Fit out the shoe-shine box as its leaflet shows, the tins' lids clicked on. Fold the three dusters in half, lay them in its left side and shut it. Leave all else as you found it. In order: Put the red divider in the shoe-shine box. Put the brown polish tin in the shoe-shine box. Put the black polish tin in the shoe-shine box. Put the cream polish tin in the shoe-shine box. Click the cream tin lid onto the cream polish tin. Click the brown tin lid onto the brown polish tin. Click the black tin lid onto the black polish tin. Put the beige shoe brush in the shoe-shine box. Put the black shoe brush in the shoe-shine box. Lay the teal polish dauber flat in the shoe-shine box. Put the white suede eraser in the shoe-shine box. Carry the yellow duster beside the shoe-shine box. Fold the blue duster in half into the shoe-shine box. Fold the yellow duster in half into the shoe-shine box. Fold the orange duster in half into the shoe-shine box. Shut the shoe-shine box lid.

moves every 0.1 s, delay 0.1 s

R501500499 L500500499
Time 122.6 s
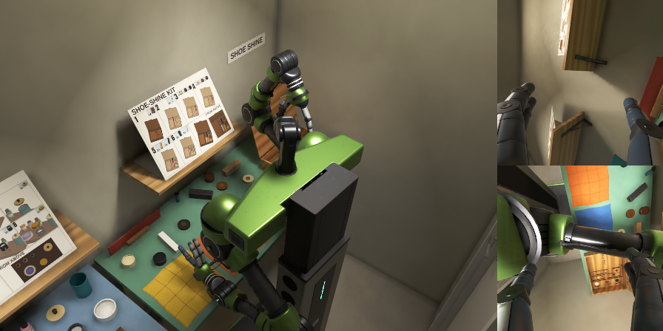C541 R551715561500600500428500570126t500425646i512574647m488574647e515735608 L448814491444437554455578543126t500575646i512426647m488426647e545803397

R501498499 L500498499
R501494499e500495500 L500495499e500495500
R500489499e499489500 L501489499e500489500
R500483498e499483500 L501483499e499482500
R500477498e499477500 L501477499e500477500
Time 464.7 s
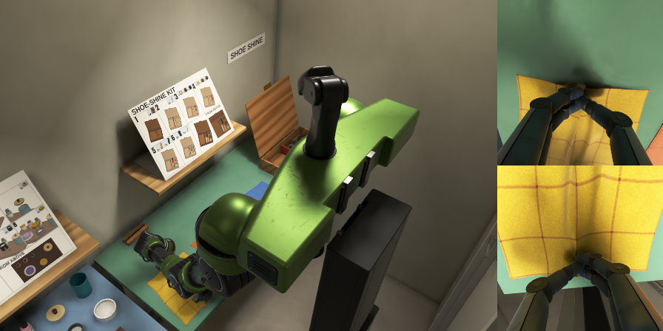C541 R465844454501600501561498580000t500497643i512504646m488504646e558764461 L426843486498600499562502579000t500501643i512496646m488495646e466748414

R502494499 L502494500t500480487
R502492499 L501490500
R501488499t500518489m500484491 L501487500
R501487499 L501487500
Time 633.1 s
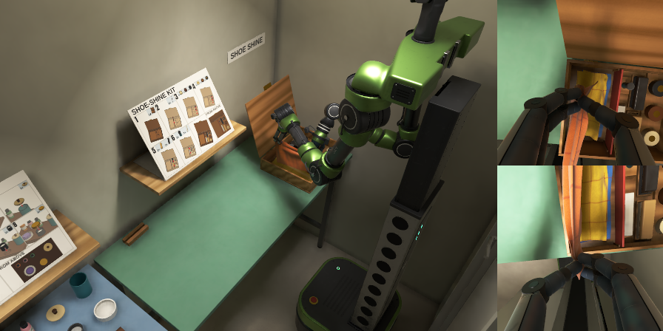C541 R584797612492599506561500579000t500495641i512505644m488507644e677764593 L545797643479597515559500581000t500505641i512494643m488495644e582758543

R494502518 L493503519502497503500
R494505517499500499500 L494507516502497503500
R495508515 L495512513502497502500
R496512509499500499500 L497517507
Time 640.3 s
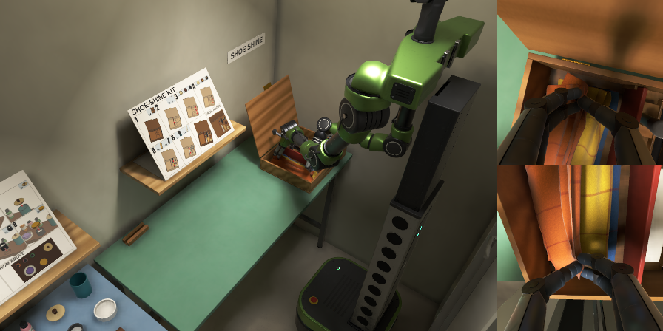C541 R586832626494600492561510579000t500495641i512505644m488506644e670765595 L546832655467594508548510587000t500505641i512494644m488495644e582752557

R506507507504500497500 L507507508504501498500
R506505506 L506506506
R505504504502500498500 L504504504503500498500
L503502502
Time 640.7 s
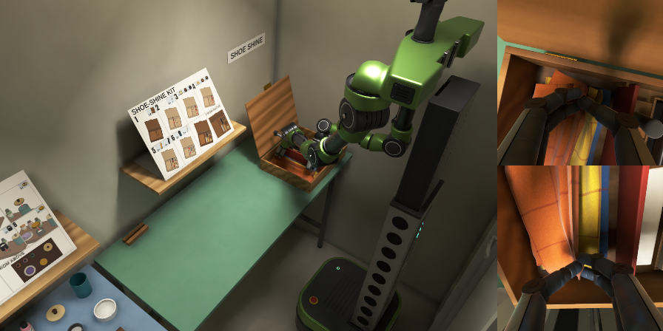C541 R587834629497600496561505579000t500495641i512505644m488506644e670765595 L548834658469594512549505587000t500505641i512494644m488495644e582751559

hold
hold
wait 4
R500499498t500514493i500487494m500488495 L500498499t500487494i500511495m500511495
R500498498t500504498i500496498m500496498 Lt500497499i500503499m500502499
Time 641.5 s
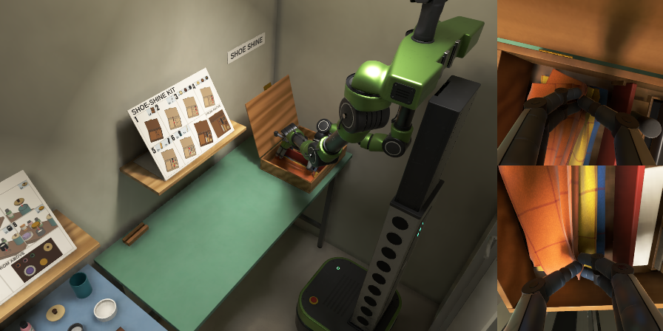C541 R588835629498600497561504579000t500494641i512505644m488507644e669765595 L549835659470594513549503587000t500505641i512494644m488495644e582751559

R500497497t500489503i500510502m500509502 L499497498t500511503i500491502m500489502
R499497497t500489504i500510502 L498497497t500513505i500490503m500489503
R499496496t500481504i500518502m500516502 L498496496t500519504i500484502m500483502
R498495497t500493502i500508501m500507501 L499495496t500509502i500492501m500492501
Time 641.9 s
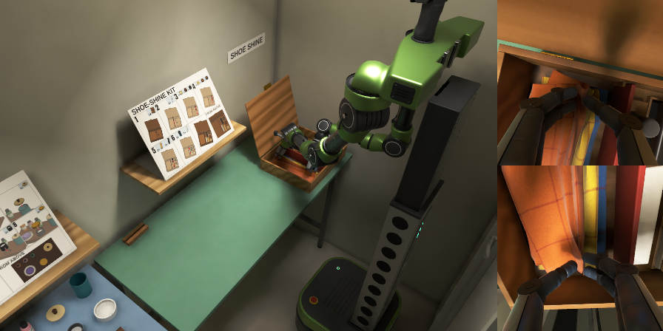C541 R588834628498600497561504579016t500483645i512515646m488516646e670765595 L548834658470594513549503587017t500518645i512484646m488484646e582751558

R498491496t500492500i500509500m500509500 L499492496t500508500i500492500m500492500
R498488496t500497500i500503500m500504500 L498488495t500503500
R497484495t500495500i500505500m500506500 L497484494t500505500i500495500m500495500
R497482495t500496500i500504500 L497481494t500504500i500496500m500496500
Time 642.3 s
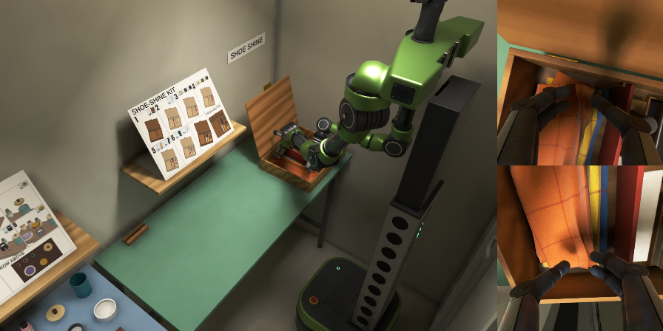C541 R587831627498600497561504579031t500476646i512523647m488523646e670765595 L548831657470594513549503587032t500525645i512476646m488476646e582752556

R497481494t500495500i500505500m500505500 L498481494t500504500i500496500m500496500
R498483493t500497500m500503500 L499484493
R499489495 L499489495
L500494497
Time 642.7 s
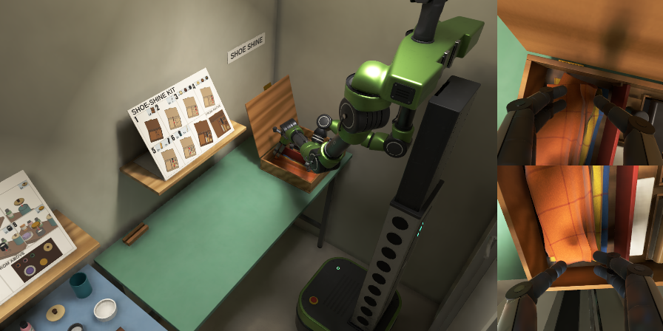C541 R586825626498600497561504579039t500471646i512528647m488528647e671765595 L547825655470594513549503587040t500529645i512472646m488473646e583754552

hold
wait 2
L501502498500501499500
L501505498501502497500
L501509497502503496500t500496499i500503500m500502500
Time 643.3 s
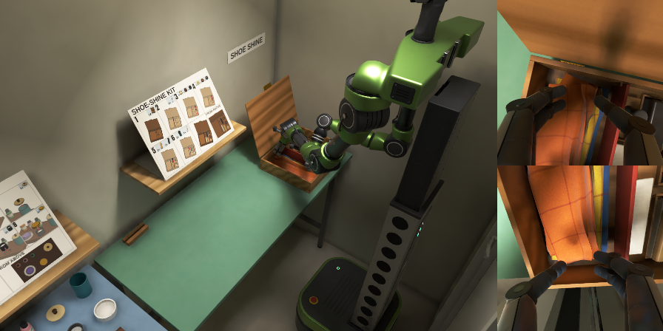C541 R586825626498600497561504579040t500471646i512528647m488528647e671765595 L547825655470595513549503587040t500529645i512472646m488472646e583754552

L500512497502503495500t500498500i500502500
L500515496502503495500t500495499i500503499m500504499
L500515496502503495500t500500501i500501500m500501500
L501515496501503495500t500496499i500504499m500503499
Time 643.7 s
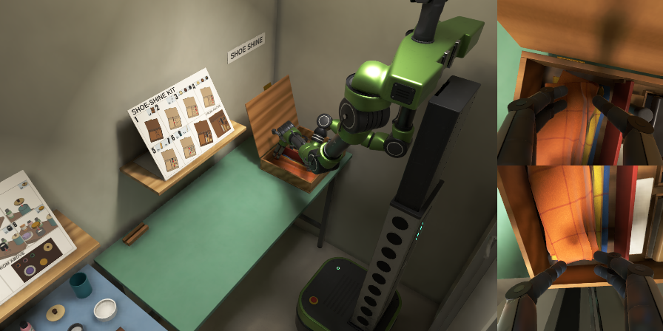C541 R586825626498600497561504579040t500471646i512528647m488528647e671765595 L547830655476596516552499585034t500525645i512475646m488475646e581754553

L501515497500502496500t500501501i500500501m500499501
L501514498500501497500
L501513498500501498500m500499501
L501510498500501498500t500501500
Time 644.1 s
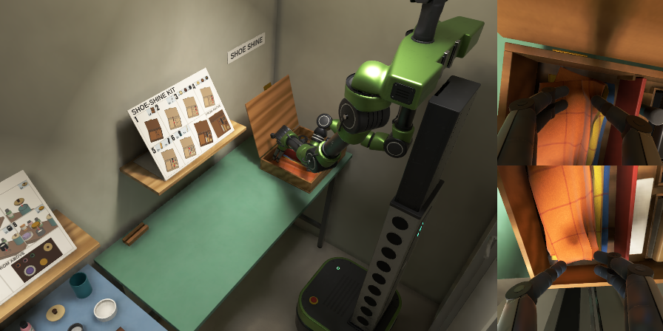C541 R586825626498600497561504579040t500471646i512528647m488528647e671765595 L548835654481597517554496584034t500526646i512475647m488474647e580753554

L501507498
L501504499
hold
hold
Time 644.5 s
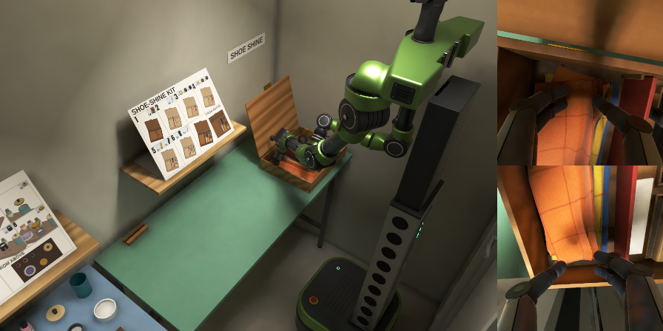C541 R586825626498600497561504579040t500471646i512528647m488528647e671765595 L548838654483597517555495584035t500526646i512475647m488474647e579752556

hold
L500499499
hold
hold
L499499498
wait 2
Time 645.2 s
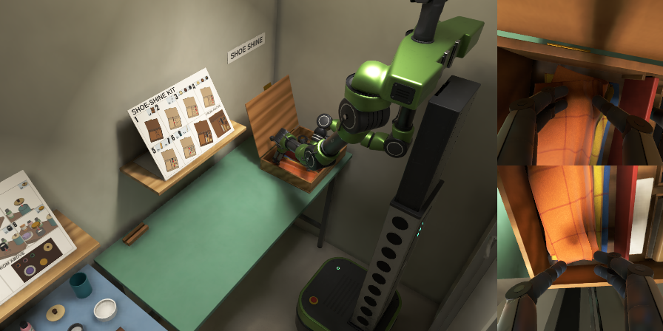C541 R586825626498600497561504579040t500471646i512528647m488528647e671765595 L548838654483597517555495584035t500526646i512475647m488475647e579752556

hold
L502499500t500496500i500505500m500505500
L502499501t500495500
L503499502t500495500i500506500m500505500
L503499503t500495500i500506500m500505500
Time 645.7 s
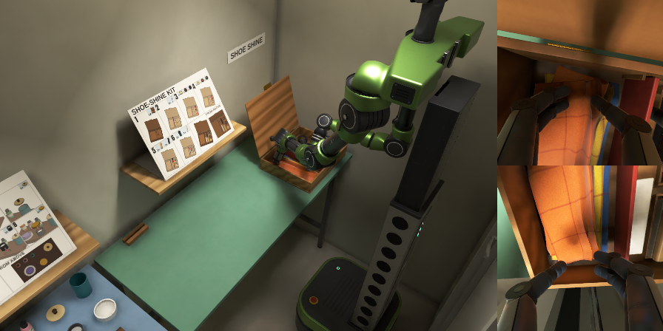C541 R586825626498600497561504579040t500471646i512528647m488528647e671765595 L548838654483597517555495584027t500523646i512478647m488478647e579752556

L504499503t500495500i500506500m500505500
L503499502t500495500i500506500m500505500
L503499501t500495500i500506500m500506500
L502499501t500495500i500506500m500505500
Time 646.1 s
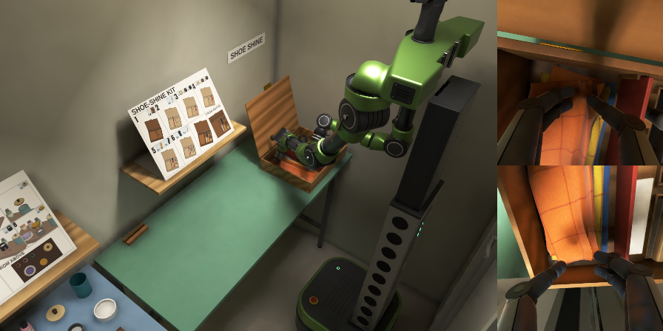C541 R586825626498600497561504579040t500471646i512528647m488528647e671765595 L549838655483597517555495584016t500517646i512485647m488484647e579751557

Lt500495500i500506500m500506500
L501499500t500495500i500506500m500506500
Lt500495500i500506500m500506500
Lt500495500i500506500m500506500
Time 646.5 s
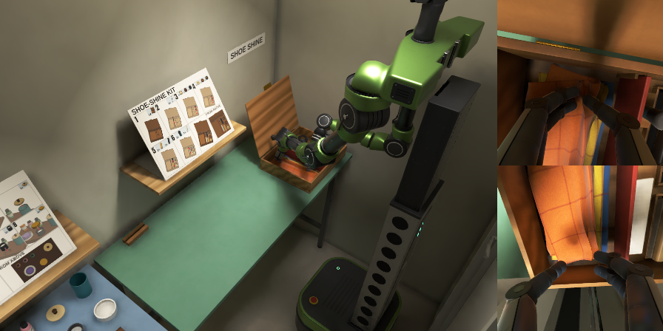C541 R586825626498600497561504579040t500471646i512528647m488528647e671765595 L549838656483597517555495584003t500511646i512492647m488490647e579751558

Lt500495500i500506500m500506500
Lt500495500i500506500m500506500
Lt500494499i500504499m500506499
Lt500494497i500506497m500506497
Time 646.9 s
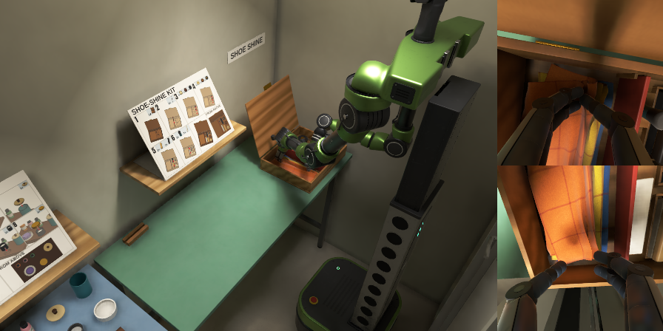C541 R586825626498600497561504579040t500471646i512528647m488528647e671765595 L549838656483597517555495584000t500507646i512497648m488495648e579751558

Lt500484492i500513493m500514493
Lt500476485i500520489m500521488
Lt500473483i500521488m500524487
Lm500523487
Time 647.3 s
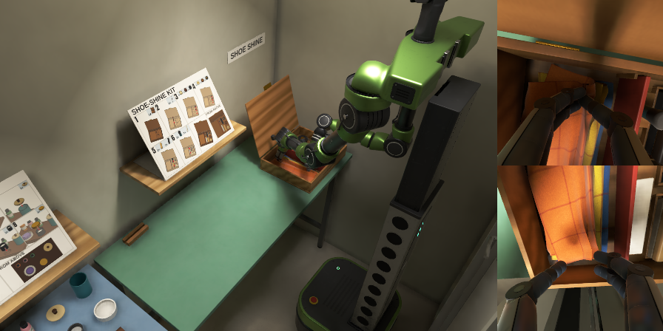C541 R586825626498600497561504579040t500471646i512528647m488528647e671765595 L549838656483597517555495584000t500502644i512500646m488499646e579751558

Lt500478486m500519489
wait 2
L501499500
L502498502
L503498504
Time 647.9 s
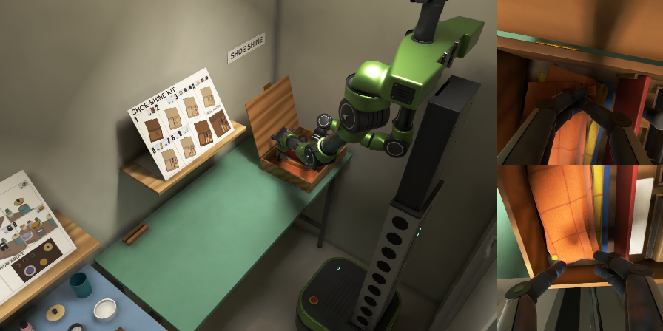C541 R586825626498600497561504579040t500471646i512528647m488528647e671765595 L549838656483597517555495584000t500501643i512502646m488500646e579751558

L503497506
L503497506501500499500
L503497506502500499500
L504497506504500498500
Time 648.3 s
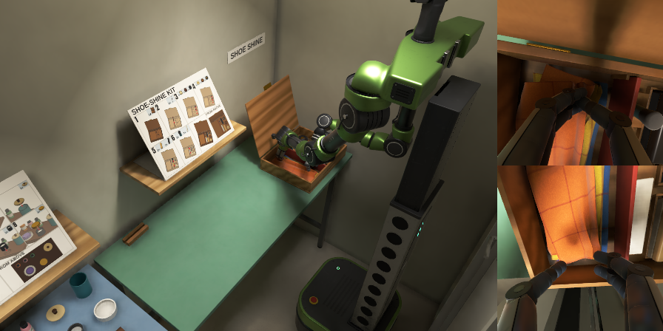C541 R586825626498600497561504579040t500471646i512528647m488528647e671765595 L550837659483597518555494583000t500501643i512502646m488500646e579749560

L504497506506500498500
L503497505506500497500
L502498503505500498500
hold
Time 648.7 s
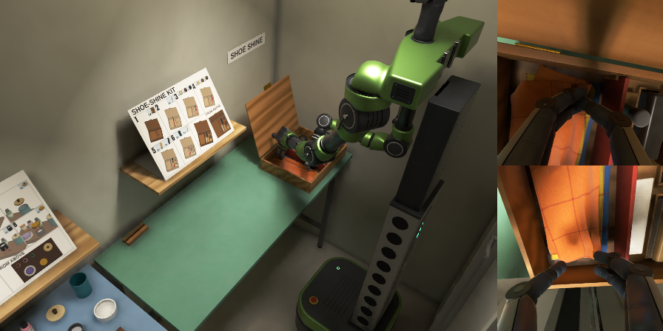C541 R586825626498600497561504579040t500471646i512528647m488528647e671765595 L551836661486596524555488583000t500501643i512502646m488500646e578749560

hold
hold
L501495499t500480487
L501492498t500486492i500512493m500512493
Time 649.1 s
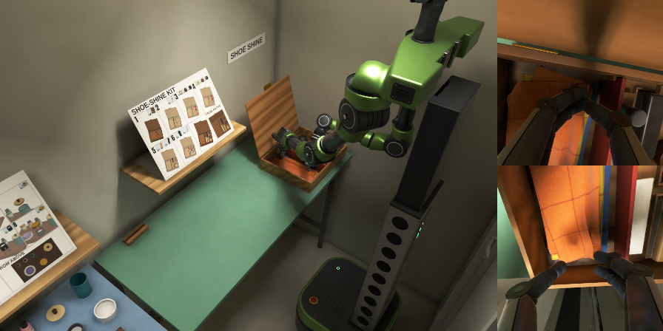C541 R586825626498600497561504579040t500471646i512528647m488528647e671765595 L551836661486596525554487583000t500501643i512502646m488500646e578750559

L502487498t500501499i500497499m500497499
L502486496t500512502i500487501m500488501
L499489492t500512502i500487501m500488501
L495495487500500499500
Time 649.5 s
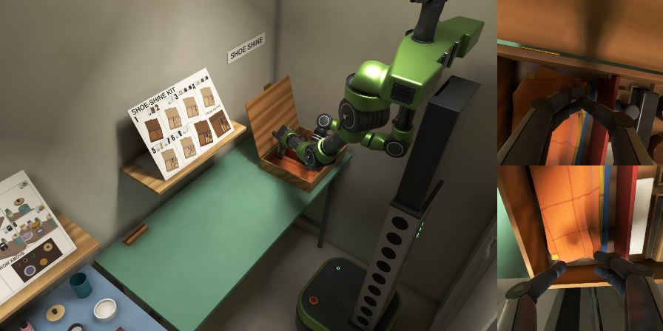C541 R586825626498600497561504579040t500471646i512528647m488528647e671765595 L552832660486596525555487583000t500509644i512493646m488492646e580752556

L492501483
L491502483
L492505483
L492506485
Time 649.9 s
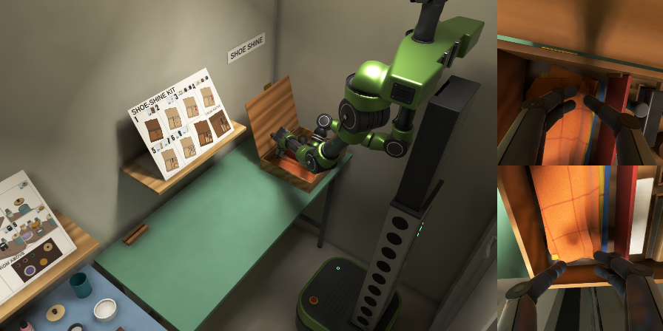C541 R586825626498600497561504579040t500471646i512528647m488528647e671765595 L549833655487596525554486583010t500514645i512487647m488487647e580754551

L493509487
R501499499 L495511490
L497510495
L499508497
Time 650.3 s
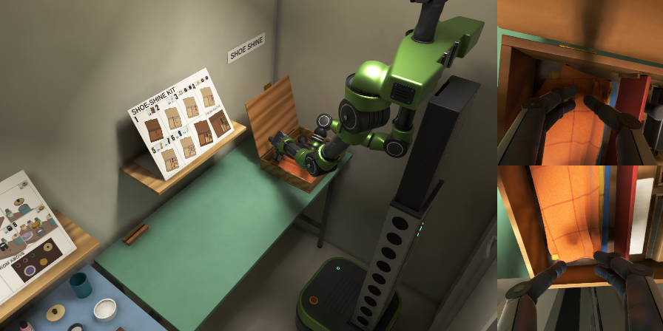C541 R586825625498600497561504579040t500471646i512528647m488528647e671765595 L547837652487596525554486583010t500514645i512487647m488487647e579755550

L500504499
hold
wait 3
L501499500
L501500501
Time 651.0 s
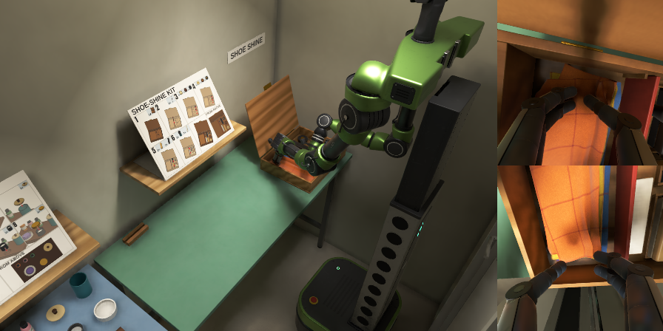C541 R586825625498600497561504579040t500471646i512528647m488528647e671765595 L547838652487596525554486583010t500514645i512487647m488487647e579754551

L502500504
L503499506
L504499507
L504498508
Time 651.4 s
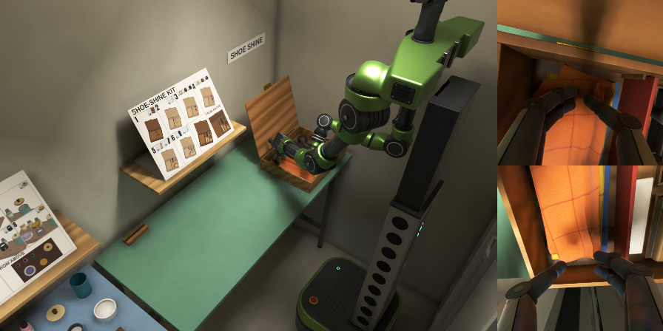C541 R586825625498600497561504579040t500471646i512528647m488528647e671765595 L547838653487596525554486583010t500514645i512487647m488487647e578753553

L504498508
L504499507
L503499504
hold
